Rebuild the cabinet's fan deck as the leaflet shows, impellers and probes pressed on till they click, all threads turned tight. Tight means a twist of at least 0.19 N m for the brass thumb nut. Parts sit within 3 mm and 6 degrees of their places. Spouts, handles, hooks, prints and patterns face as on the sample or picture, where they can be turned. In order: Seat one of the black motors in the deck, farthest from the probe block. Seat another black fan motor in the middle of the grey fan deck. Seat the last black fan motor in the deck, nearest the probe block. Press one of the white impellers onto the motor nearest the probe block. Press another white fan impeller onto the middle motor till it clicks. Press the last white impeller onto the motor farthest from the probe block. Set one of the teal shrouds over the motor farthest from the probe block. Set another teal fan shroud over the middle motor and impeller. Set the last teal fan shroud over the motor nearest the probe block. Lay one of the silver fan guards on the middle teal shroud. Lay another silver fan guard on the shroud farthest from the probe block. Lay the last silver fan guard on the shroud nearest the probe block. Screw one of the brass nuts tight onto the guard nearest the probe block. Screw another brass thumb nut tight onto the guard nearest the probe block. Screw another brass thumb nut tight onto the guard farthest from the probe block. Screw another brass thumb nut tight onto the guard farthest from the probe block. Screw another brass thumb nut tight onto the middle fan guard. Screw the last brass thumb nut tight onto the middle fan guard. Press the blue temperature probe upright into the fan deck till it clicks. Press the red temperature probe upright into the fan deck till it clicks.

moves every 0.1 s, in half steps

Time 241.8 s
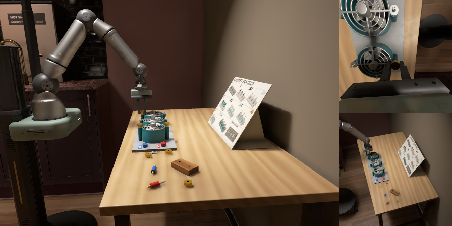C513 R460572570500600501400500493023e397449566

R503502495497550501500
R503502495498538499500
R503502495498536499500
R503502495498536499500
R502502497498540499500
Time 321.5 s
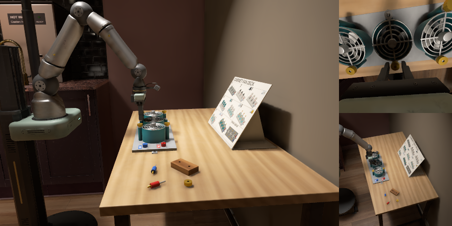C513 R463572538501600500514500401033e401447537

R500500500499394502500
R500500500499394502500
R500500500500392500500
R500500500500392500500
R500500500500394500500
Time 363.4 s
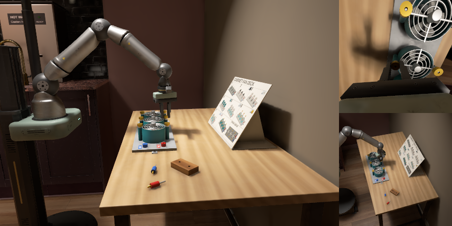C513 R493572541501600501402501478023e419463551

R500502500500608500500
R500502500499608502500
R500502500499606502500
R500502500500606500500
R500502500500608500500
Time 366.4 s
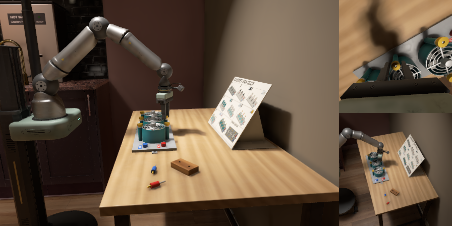C513 R493573541500600500475500403033e419462541

R501500498500394500500
R500500500500392500500
R500500500502392501500
R498500499500394500500
R500500500500394500500
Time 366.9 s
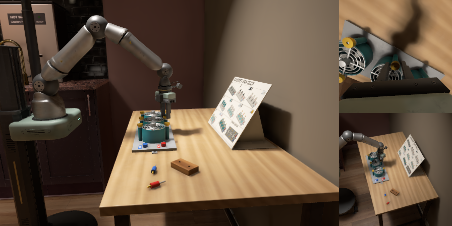C513 R493572540500600500569500428033e419463532

R499500502500392500500
R500500500500392500500
R500500500500392500500
R500500500500392500500
R500500500500394500500
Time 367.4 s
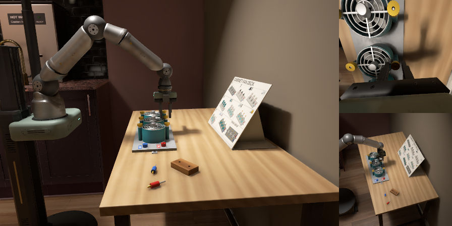C513 R493572540500600500597500523033e419465522

R500500500500394500500
R500500500500392500500
R500500500500392500500
R500500500500394500500
R500500500500394500500
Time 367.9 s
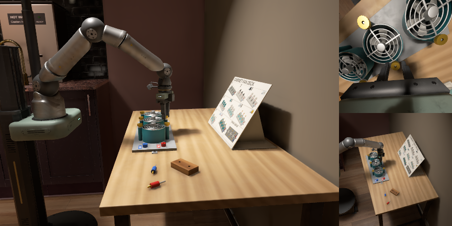C513 R493572540500600499531500595033e420468513

R500500500500392500500
R500500500500400500500
R500500500500440500500e503518473
R500500500500478500500
hold
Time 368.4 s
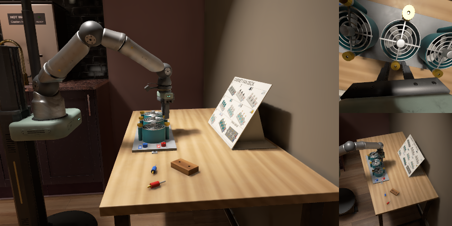C513 R493572540501600499463501593033e420472506

R500500500500502500467
hold
hold
R500500500500500500500
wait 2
R500500500500544500500
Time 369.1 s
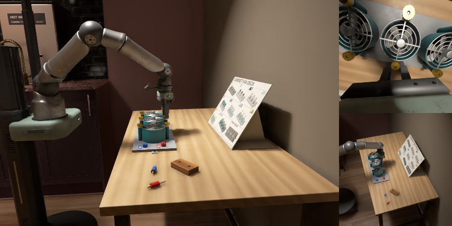C513 R493572540500600500464501593023e420472506

R500500500500590500500
R500500500500606500500
R500500500500600500500
R500500500500576500500
R500500500500550500500
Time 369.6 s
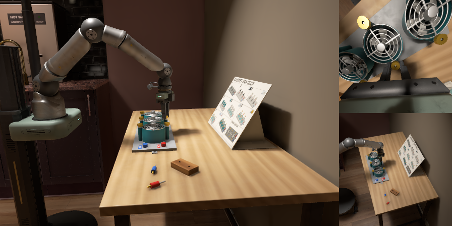C513 R493572540500600500546500589023e420468513

R500500500500538500500
R500500500500534500500
R500500500500534500500
R500500500500540500500
R500500500500564500500
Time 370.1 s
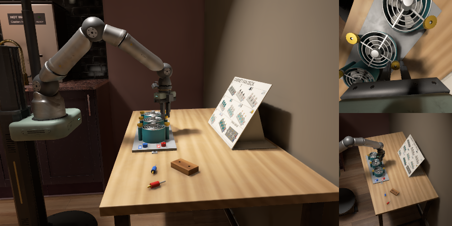C513 R493572540500600500574500567023e420467517

R500500500500592500500
R500500500500604500500
R500500500500600500500
R500500500500576500500
R500500500500550500500
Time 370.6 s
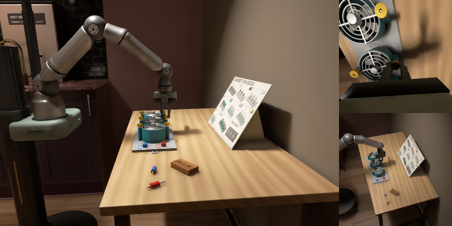C513 R493572540500600500599500488023e419464525

R500500500500536500500
R500500500500534500500
R500500500500494500500
hold
hold
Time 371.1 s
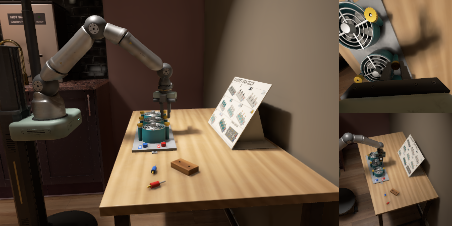C513 R493572540500600500597500476023e419464526

hold
hold
R500500500500544500500
R500500500500588500500
R500500500500602500500
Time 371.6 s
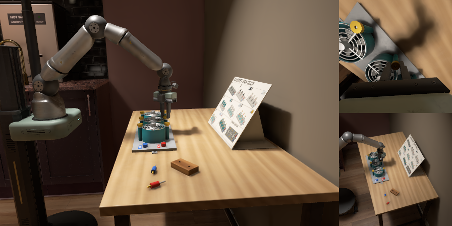C513 R493572540500600501578501438023e419463529

R500500500499604502500
R500500500499606502500
R500500500500604500500
R500500500500604500500
R500500500499604502500
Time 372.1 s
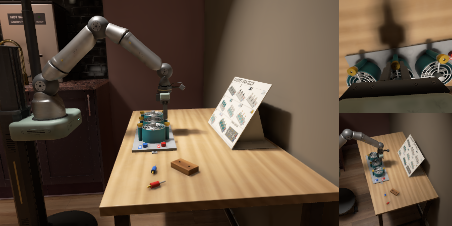C513 R493572540500600501490501400023e419462538

R500500500499604502500
R500500500497606501500
R500500500497606501500
R500500500499604502500
R500500500499604502500
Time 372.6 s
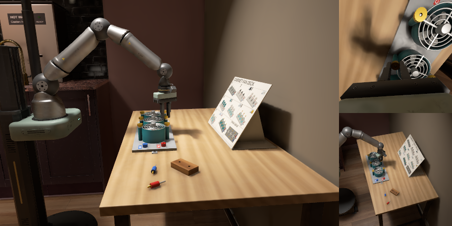C513 R493572540500600501411500455023e419463547

R500500500499604502500
R500500500497604501500
R500500500499604502500
R500500500499604502500
R500500500499604502500
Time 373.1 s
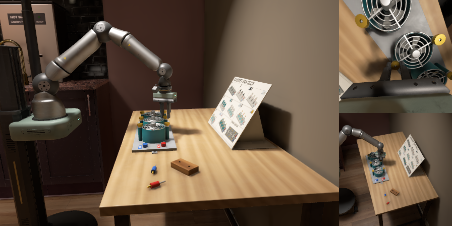C513 R493572540500600500414499551023e419465557

R500500500499606502500
R500500500500606500500
R500500500500604500500
R500500500500604500500
R500500500499604502500
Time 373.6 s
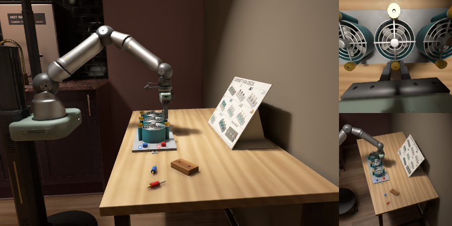C513 R493573540500600501497499600023e419469566

R500500500499598502500
R500500500498560499500
R500500500498520499500
hold
hold
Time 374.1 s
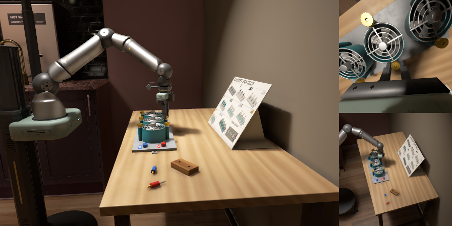C513 R493573540500600500533500594023e419471570

R500500500500500500510
hold
R500500500499492502500
R500500500499454502500
R500502500500416500500
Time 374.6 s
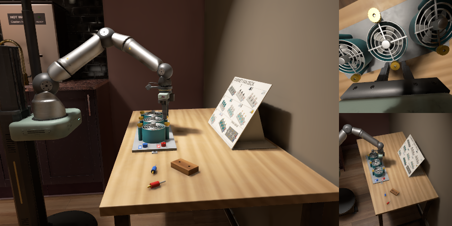C513 R493573541499600500510500600033e419471569

R499500497501400498500
R500500500500396500500
R500498500500396500500
R500500500502394501500
R500500500502396501500
